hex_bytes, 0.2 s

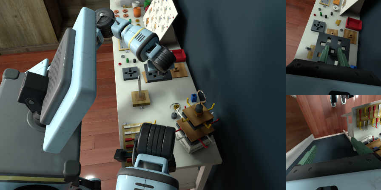R 13 655 266, 0 100 0, -13 0 99, 110. L 43 780 855, -8 77 63, 99 0 14, 28. Base. Camera 1837, -3 75 66, 100 3 0

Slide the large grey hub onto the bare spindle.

80080080080080080000086A60776F800800800FFE800800800
